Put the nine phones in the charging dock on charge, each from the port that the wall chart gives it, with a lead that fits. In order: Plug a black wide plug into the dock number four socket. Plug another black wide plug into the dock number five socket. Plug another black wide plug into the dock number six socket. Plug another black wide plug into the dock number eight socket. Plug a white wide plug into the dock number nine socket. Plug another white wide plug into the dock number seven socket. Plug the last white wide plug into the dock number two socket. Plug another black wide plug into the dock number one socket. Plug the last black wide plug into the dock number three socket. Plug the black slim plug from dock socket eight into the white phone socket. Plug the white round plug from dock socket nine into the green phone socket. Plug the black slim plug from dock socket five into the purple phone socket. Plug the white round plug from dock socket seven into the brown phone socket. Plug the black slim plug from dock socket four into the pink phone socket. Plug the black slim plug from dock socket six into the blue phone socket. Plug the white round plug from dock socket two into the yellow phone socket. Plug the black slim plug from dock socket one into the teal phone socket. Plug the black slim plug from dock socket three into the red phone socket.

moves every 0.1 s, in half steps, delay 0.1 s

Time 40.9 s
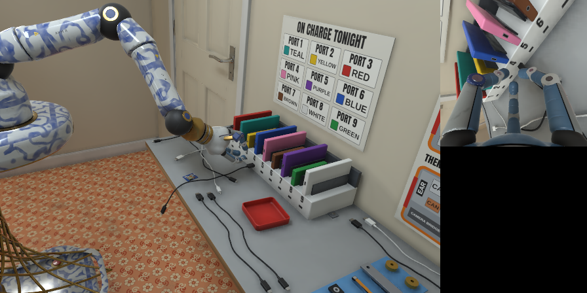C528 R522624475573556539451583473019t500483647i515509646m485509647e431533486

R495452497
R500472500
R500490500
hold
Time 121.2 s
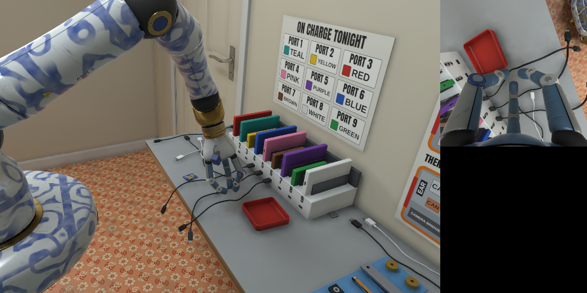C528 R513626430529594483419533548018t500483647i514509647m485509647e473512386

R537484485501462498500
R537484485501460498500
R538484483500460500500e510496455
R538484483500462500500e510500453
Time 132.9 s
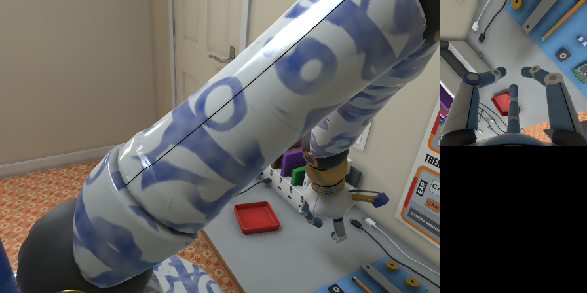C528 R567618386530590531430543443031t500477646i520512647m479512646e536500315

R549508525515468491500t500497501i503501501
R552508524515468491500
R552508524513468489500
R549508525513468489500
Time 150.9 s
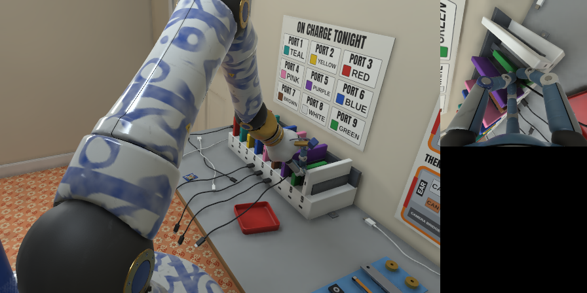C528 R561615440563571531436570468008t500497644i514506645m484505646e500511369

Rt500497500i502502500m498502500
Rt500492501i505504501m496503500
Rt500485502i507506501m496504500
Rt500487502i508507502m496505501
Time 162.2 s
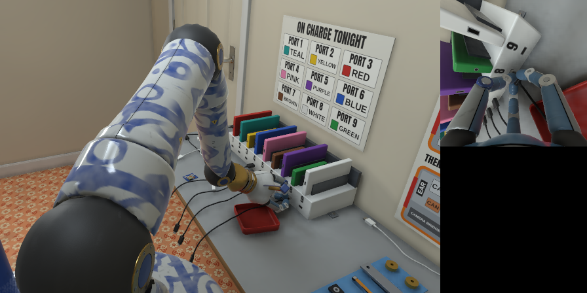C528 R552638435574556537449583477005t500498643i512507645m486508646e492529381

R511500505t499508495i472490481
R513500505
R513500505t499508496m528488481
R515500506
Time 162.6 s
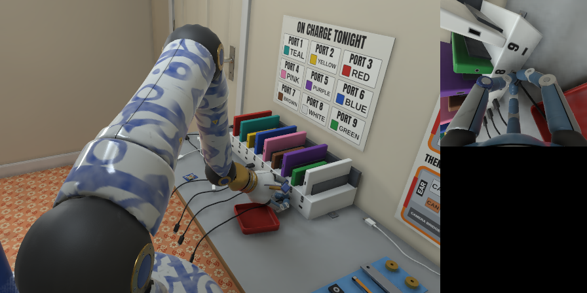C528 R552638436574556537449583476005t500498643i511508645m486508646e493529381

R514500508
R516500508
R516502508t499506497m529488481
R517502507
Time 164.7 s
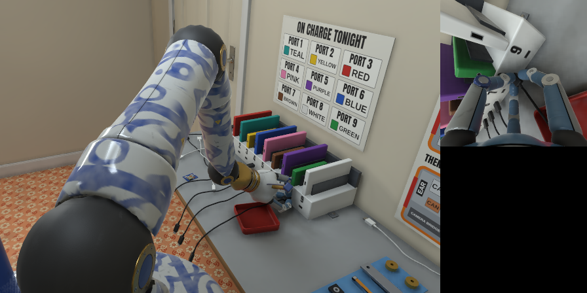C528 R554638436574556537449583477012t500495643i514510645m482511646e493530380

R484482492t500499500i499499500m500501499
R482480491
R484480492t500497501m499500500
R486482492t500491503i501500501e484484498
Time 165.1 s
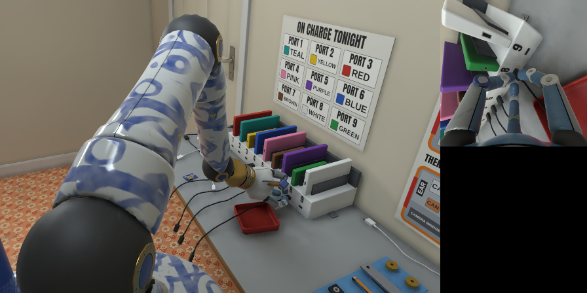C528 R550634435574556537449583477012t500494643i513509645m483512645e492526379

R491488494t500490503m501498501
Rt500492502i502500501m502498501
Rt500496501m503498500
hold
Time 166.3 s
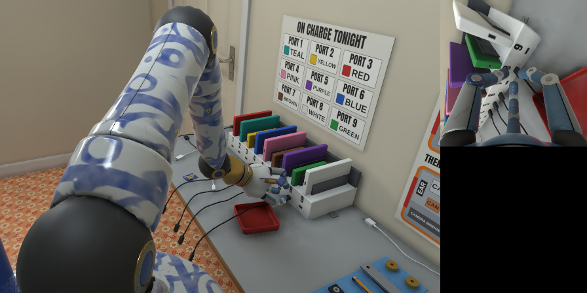C528 R548631433574556537449583477019t500482646i515509646m485509647e489522378

R464444480
R458434479
R454426478
R456430478
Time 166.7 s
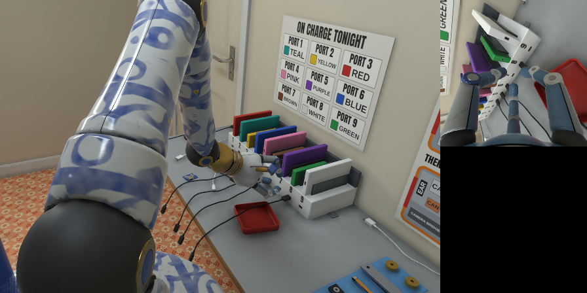C528 R540620429574556537449583477029t500478646i519511646m480512647e485511373

R460438479
R467450483
R476460488
R487478495
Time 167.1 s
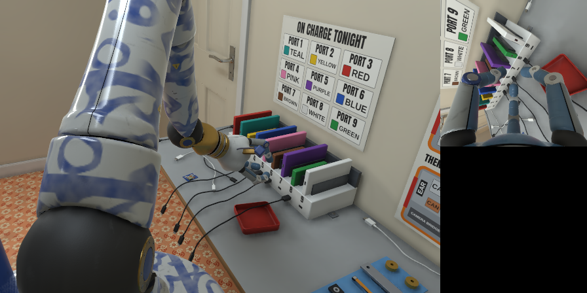C528 R532606425574556537449583477030t500477646i520511646m480512647e481499364

hold
R500500500
hold
hold
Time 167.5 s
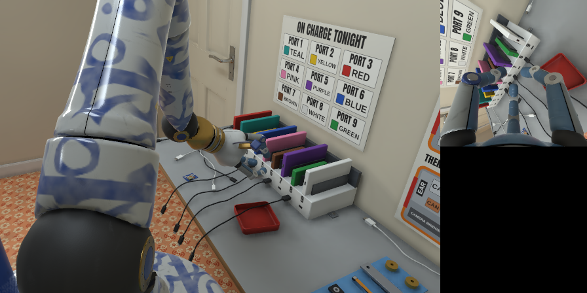C528 R530604424574556537449583477030t500477646i520511646m480512647e480497362

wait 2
R506498500499496498500
R514496502494490492500
R522494504489484487500
R530492506486476482500
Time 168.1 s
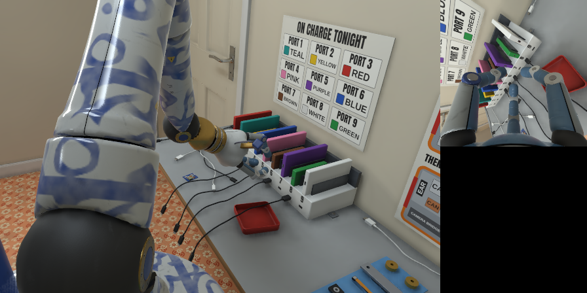C528 R532603424574555538452584473030t500477646i520511646m480512647e480497362

R538490506481470476500e521502499
R540490506479464472500e530504497
R539492508475458469500e532504496
R537494508472450466500e536502495
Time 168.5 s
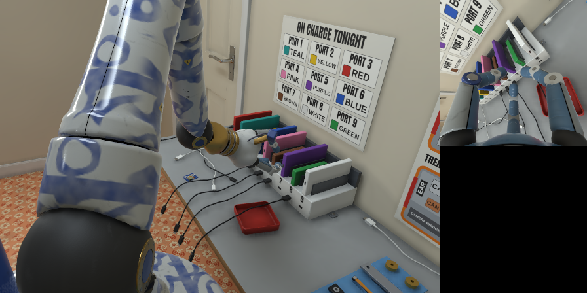C528 R539601426574548547474585454030t500477646i520511646m480512647e484498362

R538494506468446463500e541500492
R539496500465444460500e544500489
R541498494464442457500e550500484
R541500486460438454500e553498479
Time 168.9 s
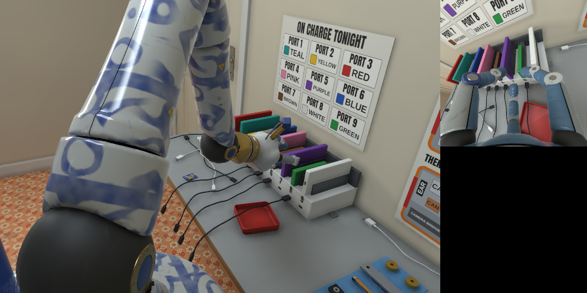C528 R547600428565542563517573434030t500477646i520511646m480512647e492498361

R542504476458438454500e554496475
R534512464458436454500e553496471
R527518451460436456500e552498468
R522522440460438456500e550496466
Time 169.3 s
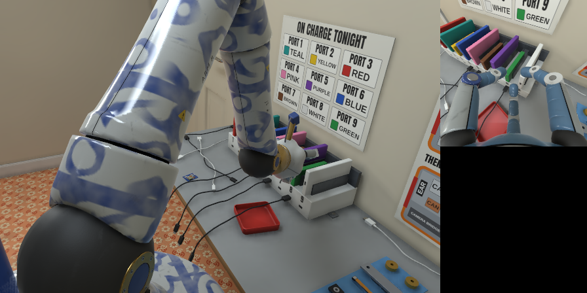C528 R554601424548544576567538436030t500477646i520511646m480512647e502498357

R520524431461440459500e549494463
R523524421463442461500e544496460
R522524415465444462500e540496459
R523522413468450465500e535494462
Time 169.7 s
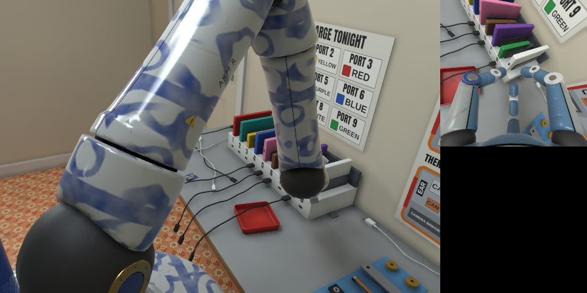C528 R558606410529554579594498467030t500477646i520511646m480512647e512497349

R520520414471456470500e530494464
R517518420473460476500e523494467
R513516429476466479500e518496472
R511512443481474485500e514496479
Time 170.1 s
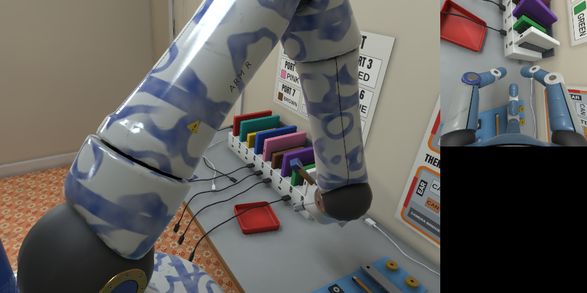C528 R561611393517565574596472503030t500477646i520511646m480512647e518496342

R507508458488482491500e510498486
R504504476493490494500e504498491
R501502490497496497500
R501500498498498499500
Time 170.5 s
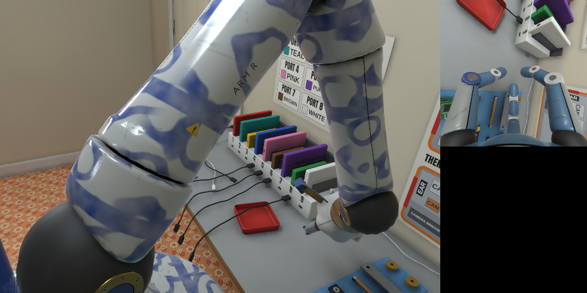C528 R563613384512570570592465519030t500477646i520511646m480512647e521496339

R500500500
hold
R502500501
R514502508
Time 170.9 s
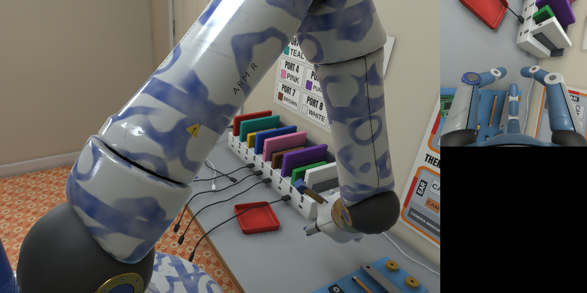C528 R563613383512571570591465520030t500477646i520511646m480512647e521495339

R531506514
R546510522
R557514527
R569516535
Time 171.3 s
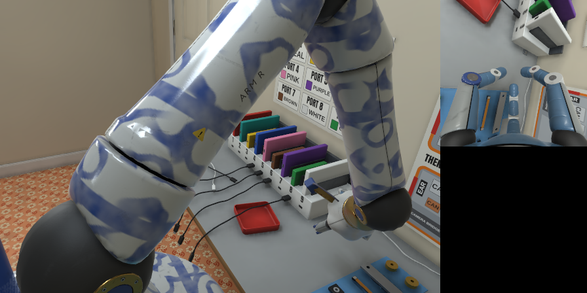C528 R570615387512571570591465520030t500477646i520511646m480512647e523498340

R580518542
R586518543
R588518542502502501500e535560524
R586518541
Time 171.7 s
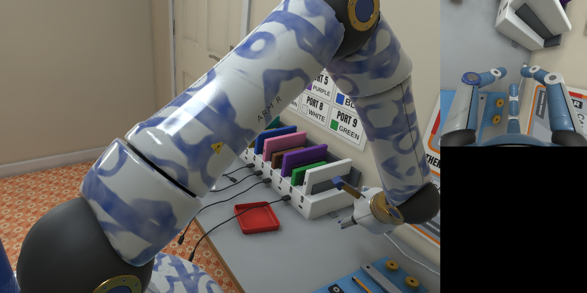C528 R587619396511571570592466521030t500477646i520511646m480512647e531508343

R581520544
R572524540
R557530536501502498500
R534534530
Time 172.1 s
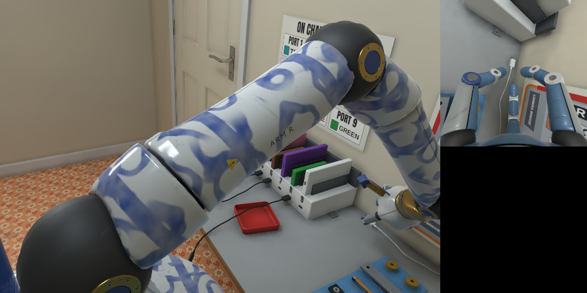C528 R603624405510571570592466521030t500477646i520511646m480512647e538522347

R515536522
R505524514
hold
hold
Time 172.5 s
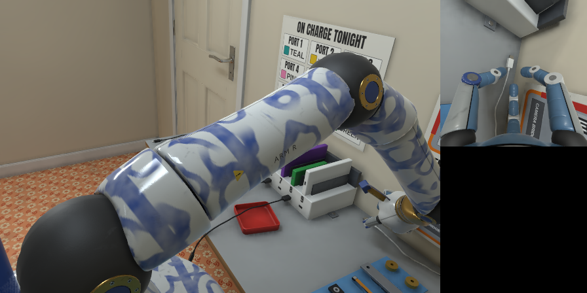C528 R606630409511571570592466520030t500477646i520511646m480512647e541531349

hold
hold
R500506508
R503512519
R504520532500498500500
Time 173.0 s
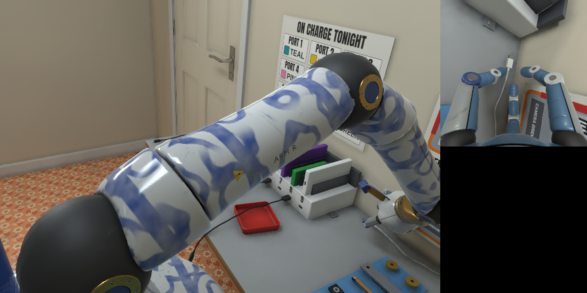C528 R606630409512570570592466520030t500477646i520511646m480512647e541532350

R506524539
R506526539500498500500
R505524535500498500500
R504522524
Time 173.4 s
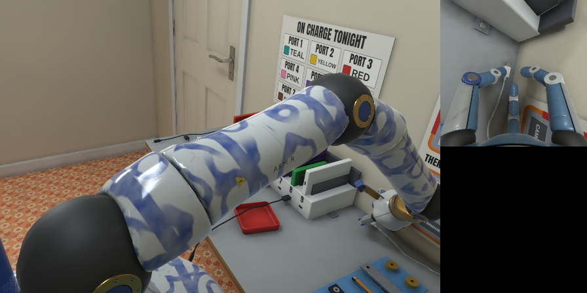C528 R608635417510571570592466521030t500477646i520511646m480512647e541540352

R503520511
R501518502
R500516500
hold
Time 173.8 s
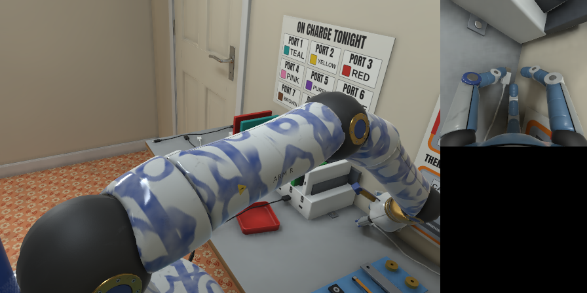C528 R608640420510571570592466522030t500477646i520511646m480512647e542546353

R500504500t500499501
Rt500498501m500499500
Rt500503501i496498500m504497500
hold
Rt500504500i496498500m504497500
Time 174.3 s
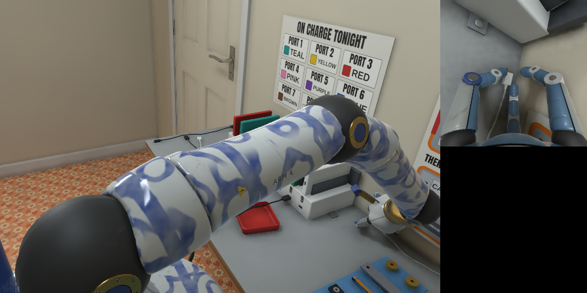C528 R608641420510571570592466521027t500479646i519511646m481511647e542546353

Rt500498500i496498500m499500500
Ri496498500
Ri496498500
Ri496498500
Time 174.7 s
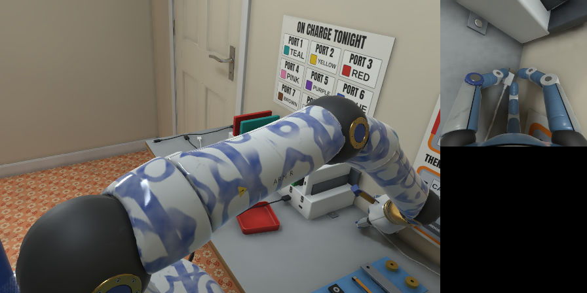C528 R608641420510571570592466521021t500481646i514508647m483510647e542547353

Ri496497500
Ri496497500
Ri496497500
Ri495498500
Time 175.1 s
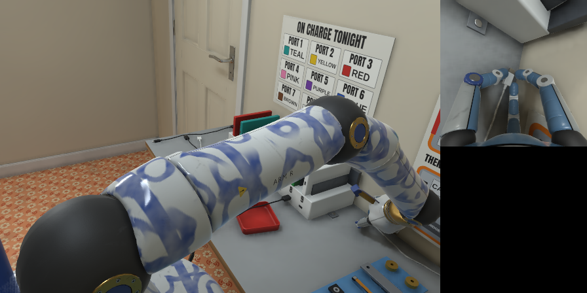C528 R608641420510571570592466521018t500481646i510505647m483511646e542547353

Ri495498500
Rt500501500i497498498m503498499
Rt500504499i494496496m507495497
Ri495497496
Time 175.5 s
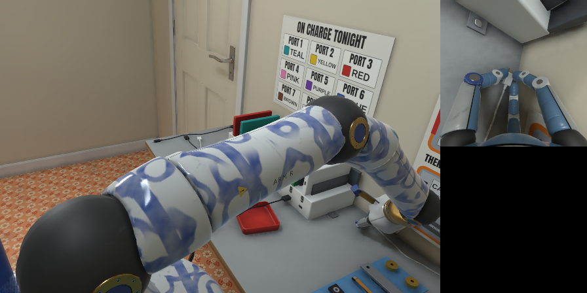C528 R608641420510571570592466521014t500481646i505503646m483510646e542547353

Ri498499498m505497498
Rt500502500i501501501m501498500
hold
hold
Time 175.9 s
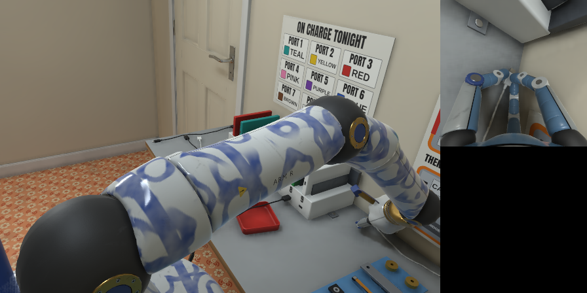C528 R608641420510571570592466521008t500483646i501501643m485510646e542547353

R488498497500498500500m503497499
R475496491500496500500
R464496488500496500500t500502499i499499499
R459498489500496500500
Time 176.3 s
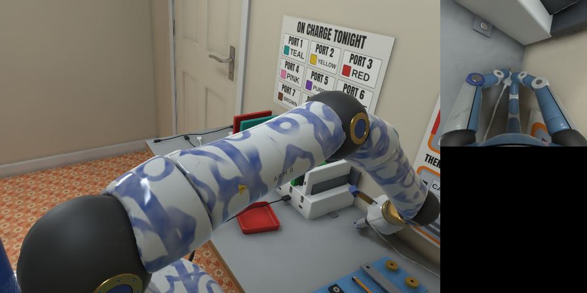C528 R606641419509571570591466523009t500483646i502501645m485509646e542544353

R458500487500494500500
R458500487500494500500
R462500488
R468502489499496502500m502497499
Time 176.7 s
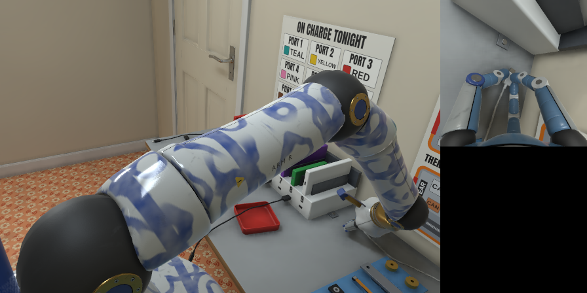C528 R597641416507570571590465525008t500483646i501501644m485509646e540537353

R481502495t500501500m501499500
Rt500499500i501500500m499500500
Rt500498500i501501500m499501500
Rt500497500i502502500m498501499
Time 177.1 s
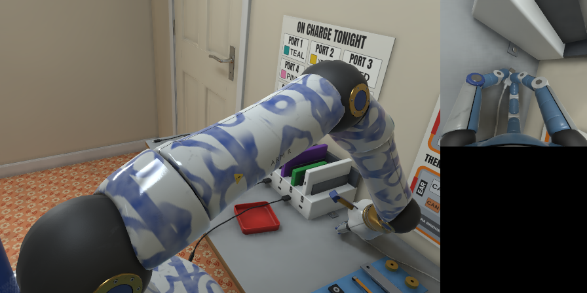C528 R592641415506570571590466527009t500483646i501501644m485510647e539535353

Rt500497500i503502500
Rt500493501i508504501m495502500
Rt500492501i513507502
Rt500491501i514508502
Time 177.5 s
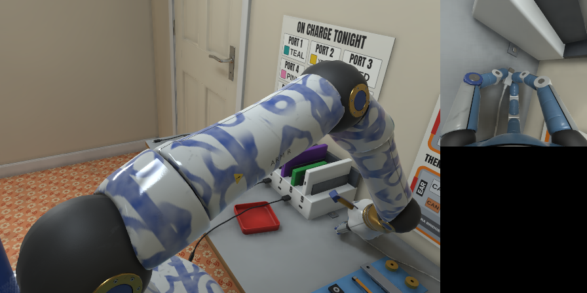C528 R592641415505570571590466527015t500480645i505503644m482511646e539535353

Rt500491502i510506502
Rt500492502
Rt500496502m500499500
Rt500501500i496498498m504497498
